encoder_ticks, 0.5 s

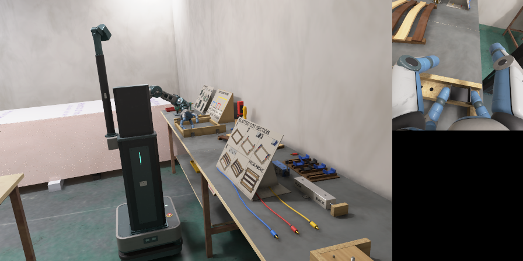R joints -17 89 69 60 78 36 174, 75 -415 86, -83 -2 -56, 30 82 -48, 93, tips 0 -62 157, 93 0 158, 0 50 157, -36 0 157. Torso joints 575. Base. Camera -1997 53 597, 94 -23 -25, -26 -96 -7
1856,3059,2828,2735,2932,2455,4023,93,0,-62,157,93,0,158,0,50,157,-36,0,157,575,0,0,2048

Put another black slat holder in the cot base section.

1857,3057,2827,2733,2932,2456,4023,111,0,-62,157,93,0,158,0,67,157,-44,0,158,575,0,0,2048
